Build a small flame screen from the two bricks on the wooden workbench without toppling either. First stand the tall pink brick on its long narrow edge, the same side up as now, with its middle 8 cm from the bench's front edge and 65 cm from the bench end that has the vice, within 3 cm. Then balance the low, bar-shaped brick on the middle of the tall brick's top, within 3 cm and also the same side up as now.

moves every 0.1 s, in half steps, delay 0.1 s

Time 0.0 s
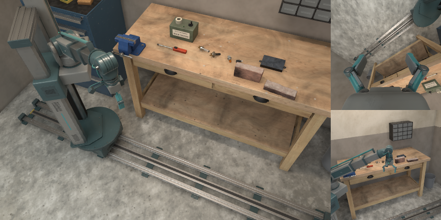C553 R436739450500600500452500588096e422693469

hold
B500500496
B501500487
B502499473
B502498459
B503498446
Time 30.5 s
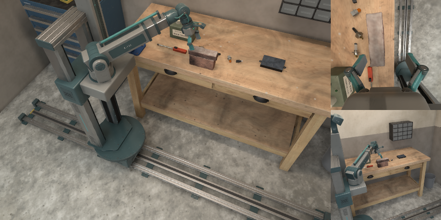C553 R535772582535592484459500409096e493727582

hold
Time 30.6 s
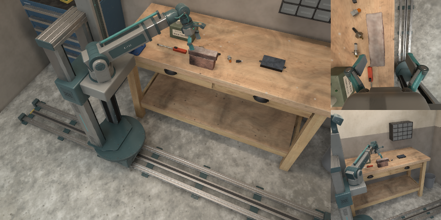C553 R535772582535592484459500409096e493727582

done
